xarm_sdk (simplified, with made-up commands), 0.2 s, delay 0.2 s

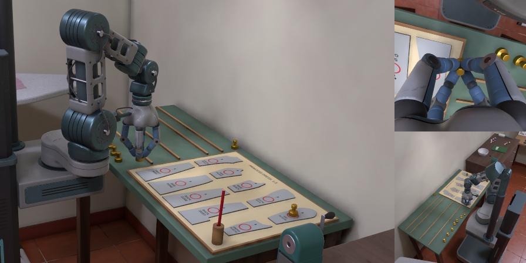R 279 -62 56, 0 1 -100, 52 85 1, 11, tips 0 -15 157, 15 0 157, 0 15 157, -15 0 157. Base. Camera -473 -1566 770, 50 79 -35, 86 -51 7
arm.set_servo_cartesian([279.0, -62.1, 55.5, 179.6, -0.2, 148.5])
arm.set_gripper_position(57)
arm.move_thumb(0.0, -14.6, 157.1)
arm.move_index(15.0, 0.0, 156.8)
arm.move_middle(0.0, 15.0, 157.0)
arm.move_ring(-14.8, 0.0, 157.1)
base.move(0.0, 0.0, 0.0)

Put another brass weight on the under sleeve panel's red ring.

arm.set_servo_cartesian([299.2, -162.0, 57.8, 180.0, -0.2, 145.3])
arm.set_gripper_position(0)
arm.move_thumb(0.0, -6.0, 153.2)
arm.move_index(2.3, 0.0, 150.0)
arm.move_middle(0.0, 2.1, 150.1)
arm.move_ring(-2.5, 0.0, 150.4)
